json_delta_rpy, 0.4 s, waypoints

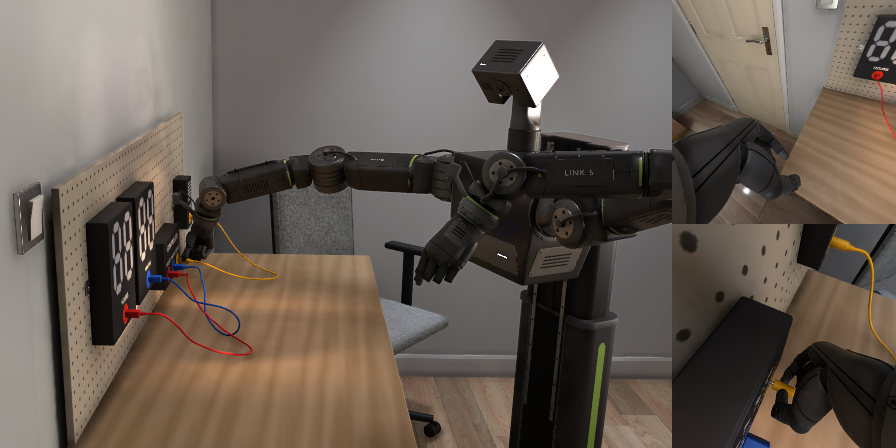R 599 -600 80, 53 24 -81, -39 -78 -49, 1, tips 13 29 90, 16 46 92, 6 38 52, -8 36 47, -19 35 43. L 419 233 281, 1 -55 -84, -87 -41 26, 13, tips 12 -21 104, 13 -57 105, 6 -36 62, -8 -34 55, -18 -32 50. Base. Camera 1065 1226 654, -42 -87 -24, -90 43 3

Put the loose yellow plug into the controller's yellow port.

{"right": {"position": {"x": 6.7, "y": -2.3, "z": -0.5}, "rotation": {"roll": 0.1, "pitch": 0.0, "yaw": 0.0}, "thumb": {"thumb_x": 6.0, "thumb_y": 17.0, "thumb_z": -9.0}, "index": {"index_x": 3.4, "index_y": -15.5, "index_z": -10.5}, "middle": {"middle_x": 0.0, "middle_y": 0.0, "middle_z": -0.1}, "ring": {"ring_x": -0.2, "ring_y": -1.6, "ring_z": 1.4}, "little": {"little_x": 0.5, "little_y": -0.9, "little_z": -0.1}}, "left": {"position": {"x": 0.6, "y": -0.4, "z": -0.2}, "rotation": {"roll": -0.1, "pitch": 0.5, "yaw": 0.4}, "grip": 0.15, "thumb": {"thumb_x": 0.2, "thumb_y": -0.4, "thumb_z": 0.9}, "index": {"index_x": -0.3, "index_y": 0.4, "index_z": 0.0}, "ring": {"ring_x": -0.1, "ring_y": -0.8, "ring_z": -0.5}, "little": {"little_x": 0.4, "little_y": -0.1, "little_z": -0.6}}, "base": {"forward": 0.0, "left": -0.1, "turn_left": 0.0}}
